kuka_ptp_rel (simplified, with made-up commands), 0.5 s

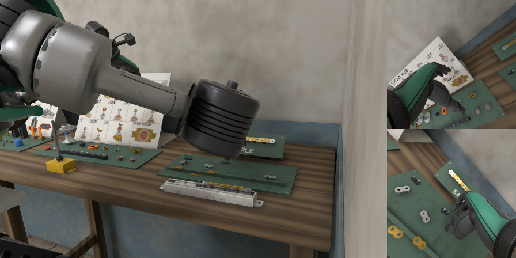R joints 50 55 -53 83 62 -49 9, 590 -312 30, -1 1 -100, 97 25 -1, 6, tips 17 32 106, 18 62 108, 7 43 74, -10 40 66, -21 39 60. L joints 58 3 -34 88 12 -100 34, 590 24 223, 0 0 -100, -100 0 0, 96, tips 15 12 123, 21 -106 124, 4 -106 125, -13 -107 122, -28 -104 102. Torso joints 284. Base. Camera -210 -598 370, 86 43 -28, 43 -90 -6

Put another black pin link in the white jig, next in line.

R: PTP_REL {A1 0.48, A2 -1.90, A3 -0.21, A4 -2.83, A5 0.34, A6 0.68, A7 -1.81}
R: GRIP(6.1)
L: PTP_REL {A1 0.02, A2 0.00, A3 0.03, A4 -0.13, A5 0.03, A6 0.09, A7 -0.04}
